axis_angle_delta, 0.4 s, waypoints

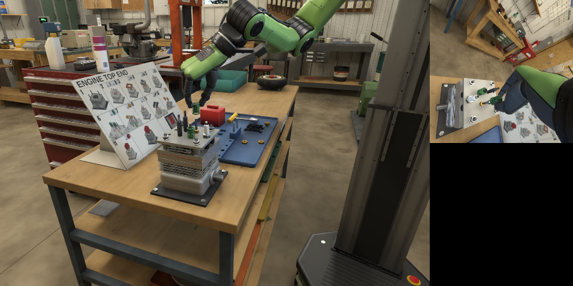R 536 -448 1054, -11 -29 -95, 90 -43 2, 7, tips 15 31 124, 16 60 126, 7 45 63, -10 43 55. Base. Camera 1035 -26 1240, -74 -53 -42, -59 81 -1

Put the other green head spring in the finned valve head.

position: 0.0 0.0 -1.0; rotation: 0.01 0.02 1.00 0.7; gripper: 0.0; thumb: 0.1 0.8 -0.2; index: 0.1 -0.9 -0.3; middle: 0.0 0.0 0.0; ring: 0.0 0.0 0.0
base: 0.0 0.0 0.0
